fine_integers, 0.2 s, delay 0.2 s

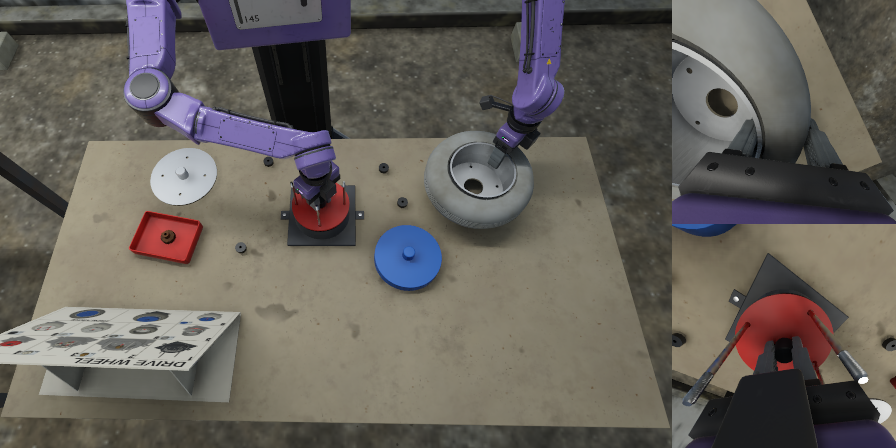R 497 50 81, 0 0 -100, 61 -79 0, 25. L 425 510 85, 0 0 -100, -61 79 0, 56. Base. Camera 967 68 957, -42 1 -91, 10 99 -3
49703,4971,8097,-29697,-10182,40,2463,42547,50972,8534,10082,-29744,61,5617,0,0,0

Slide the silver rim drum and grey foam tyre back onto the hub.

49582,4910,7750,-29702,-10176,54,4563,42512,50843,9058,10140,-29868,604,1617,-14,0,2
